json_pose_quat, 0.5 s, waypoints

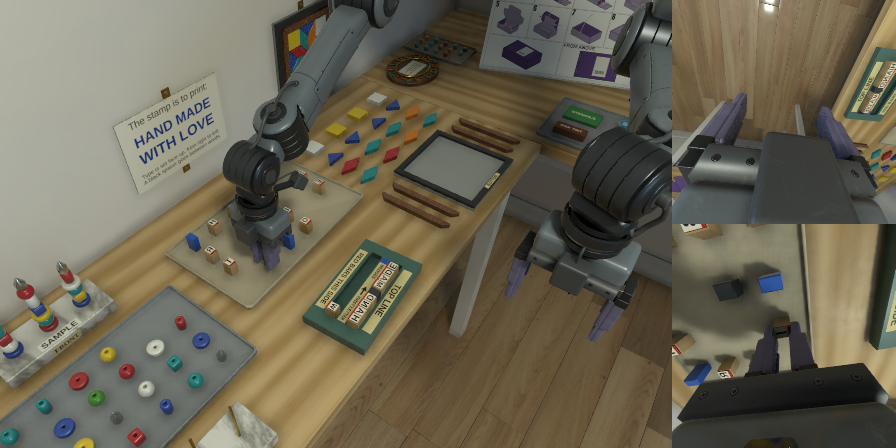R 381 -218 33, 0 0 -100, -3 100 0, 19. L 330 240 216, 0 0 -100, 0 -100 0, 94. Base. Camera 778 247 725, -56 -43 -71, -60 80 -1
{"right": {"position": [0.381, -0.218, 0.033], "rotation": [0.001, -0.014, 1.000, 0.002], "gripper": 0.019}, "left": {"position": [0.330, 0.240, 0.216], "rotation": [0.000, 1.000, 0.000, 0.000], "gripper": 0.094}, "base": [0.000, 0.000, 0.000]}

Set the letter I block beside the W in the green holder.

{"right": {"position": [0.380, -0.217, 0.048], "rotation": [0.001, -0.018, 1.000, 0.002], "gripper": 0.011}}
